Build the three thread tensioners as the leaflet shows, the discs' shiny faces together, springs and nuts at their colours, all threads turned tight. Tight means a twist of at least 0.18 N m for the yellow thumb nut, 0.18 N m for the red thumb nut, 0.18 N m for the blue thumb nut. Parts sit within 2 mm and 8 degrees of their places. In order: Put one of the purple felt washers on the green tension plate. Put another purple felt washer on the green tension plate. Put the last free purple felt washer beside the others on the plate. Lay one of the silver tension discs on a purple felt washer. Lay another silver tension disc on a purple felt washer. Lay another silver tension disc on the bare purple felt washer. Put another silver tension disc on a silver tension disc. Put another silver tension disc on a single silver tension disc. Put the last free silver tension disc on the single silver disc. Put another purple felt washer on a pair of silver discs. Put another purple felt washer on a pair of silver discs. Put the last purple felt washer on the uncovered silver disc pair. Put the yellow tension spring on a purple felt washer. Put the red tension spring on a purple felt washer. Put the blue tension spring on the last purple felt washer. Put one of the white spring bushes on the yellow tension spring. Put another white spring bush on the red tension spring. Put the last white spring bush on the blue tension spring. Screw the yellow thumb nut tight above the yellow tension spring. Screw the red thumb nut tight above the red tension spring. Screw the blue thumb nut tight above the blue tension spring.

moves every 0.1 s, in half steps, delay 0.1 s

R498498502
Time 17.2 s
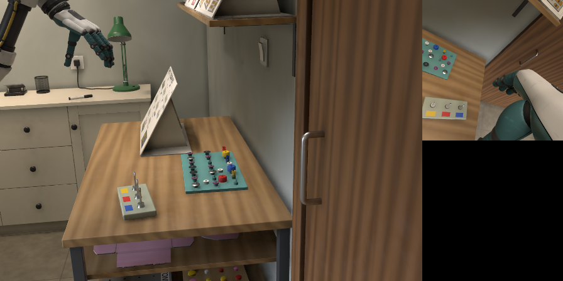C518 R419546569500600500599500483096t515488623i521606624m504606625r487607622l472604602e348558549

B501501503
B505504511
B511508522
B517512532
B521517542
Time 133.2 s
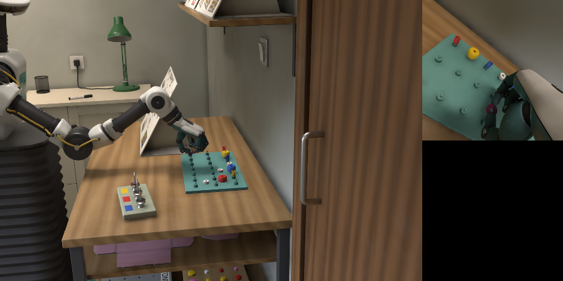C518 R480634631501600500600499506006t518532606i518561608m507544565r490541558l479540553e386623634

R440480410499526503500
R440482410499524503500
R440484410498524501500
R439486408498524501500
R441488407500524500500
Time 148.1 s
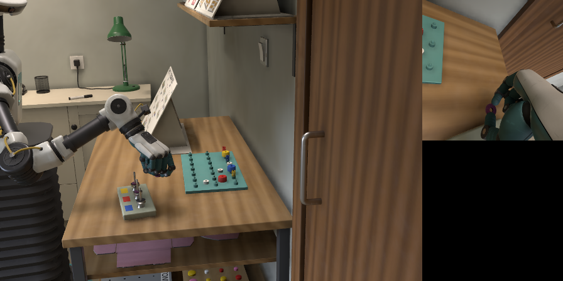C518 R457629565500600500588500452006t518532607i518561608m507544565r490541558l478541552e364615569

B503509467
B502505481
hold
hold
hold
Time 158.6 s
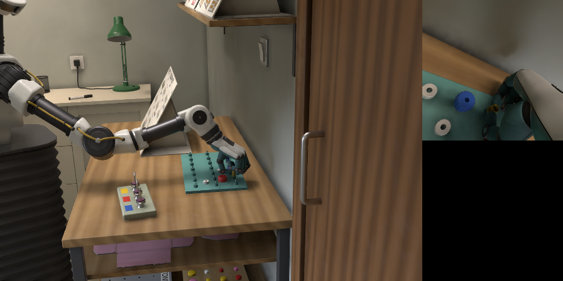C518 R514645607500600500599500484002t517534607i518559608m506544574r490540566l479539559e411614608

Rt501500498i501498498m500500499r500500499l500500499
Rt501502498m500500497r500500497l500500497
hold
R496488500t500503499i500497499m500500497r500500497
R494478501i500496499m500500497r500500497l501501498
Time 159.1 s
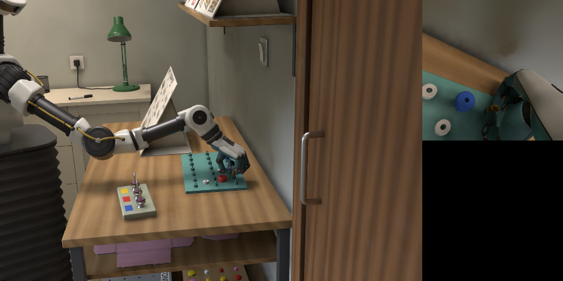C518 R514645607500600500599500484002t518534605i519558607m506544571r490540563l479539557e411614608

R487464506500498500500t500503499m500500497l501501498
R475454513500496500500m500500497r500500497l501501498
R457446523500494500500m500500497r500500497l500500498
R440442534500492500500m500500497l500500498
R426444541500492500500
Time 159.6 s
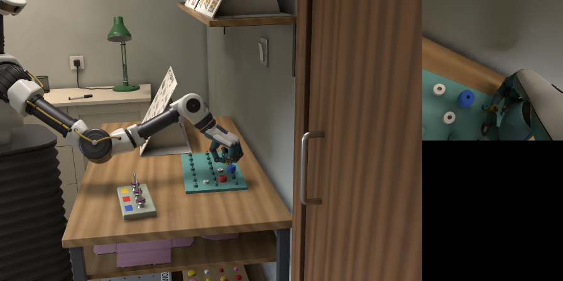C518 R508635610500600500599500487001t518534606i518557608m506544567r490540559l479540554e409615604

R423448544500494502500m500501498r500501499l500501499
R421454546500494502500
R421456546500494502500
R419460546500494502500i501496498r499501499
R417466548502494502500
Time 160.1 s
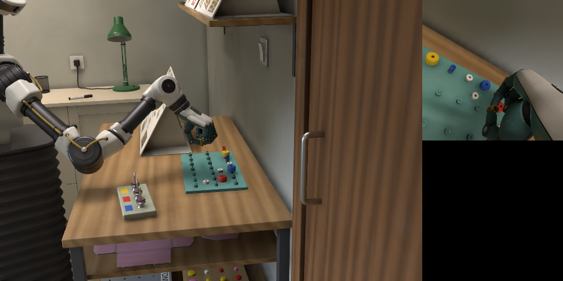C518 R488623622501600499600499493002t518534606i518557608m506545564r490541558l478541552e402619595

R415474549502492502500
R417480548500492502500
R432490540500494502500
R453500528500496502500
R476500515
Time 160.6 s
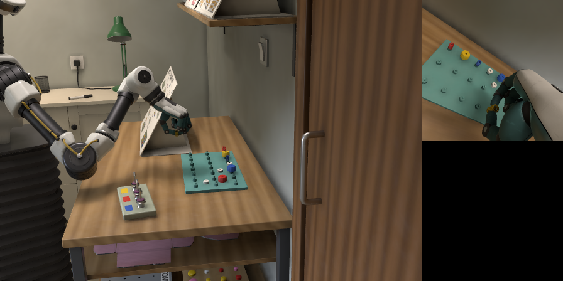C518 R468619633501600500600499498002t518534606i519557608m506545564r490542557l478541552e398623595

hold
R498496502500498502500
hold
hold
hold
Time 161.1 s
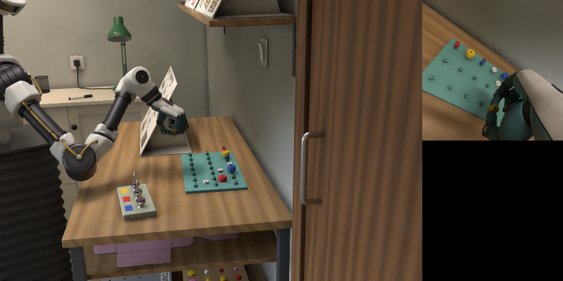C518 R467619634499600500600501500002t518534606i519557608m506545564r490542557l478541552e397625596

hold
hold
R498498502
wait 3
B500501496
B501504485
B502508470
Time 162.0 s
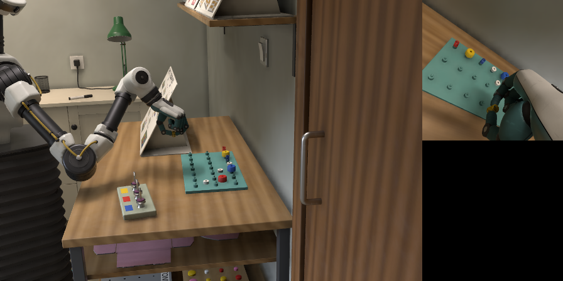C518 R466619633499600500600501499002t518534606i519557608m506545564r490542557l478541552e397625596

B503512455
B504515443
B505518433
B505519429
B505519428
